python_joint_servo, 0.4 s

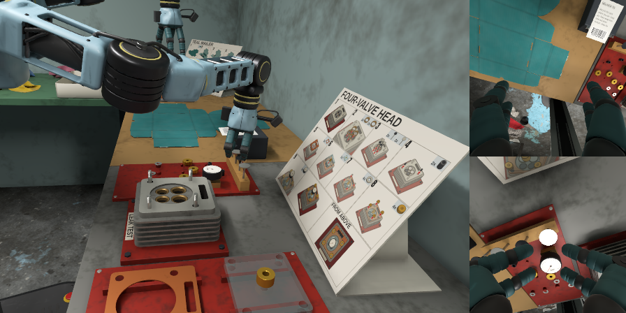R joints 65 41 -66 72 -106 93 -26, 549 -273 889, -7 5 -100, -60 -80 1, 34, tips 19 -25 109, 19 25 110, -19 25 109, -19 -25 109. L joints 104 32 -90 84 -79 99 -37, 518 135 1090, 0 0 -100, 0 -100 0, 112, tips 19 66 131, 19 -66 131, -19 -66 131, -19 66 131. Torso joints 714. Base. Camera 155 -934 1213, 47 80 -38, 87 -48 7
right.servo_j([1.128, 0.711, -1.145, 1.249, -1.852, 1.621, -0.456])
right.gripper.move(0.034)
right.move_thumb(0.019, -0.025, 0.109)
right.move_index(0.019, 0.025, 0.110)
right.move_middle(-0.019, 0.025, 0.109)
right.move_ring(-0.019, -0.025, 0.109)
left.servo_j([1.810, 0.557, -1.568, 1.463, -1.382, 1.720, -0.650])
left.gripper.move(0.112)
left.move_thumb(0.019, 0.066, 0.131)
left.move_index(0.019, -0.066, 0.131)
left.move_middle(-0.019, -0.066, 0.131)
left.move_ring(-0.019, 0.066, 0.131)
torso.move(0.714)
base.move(0.000, 0.000, 0.000)

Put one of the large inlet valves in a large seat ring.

right.servo_j([1.101, 0.696, -1.158, 1.208, -1.866, 1.574, -0.478])
right.move_thumb(0.019, -0.026, 0.109)
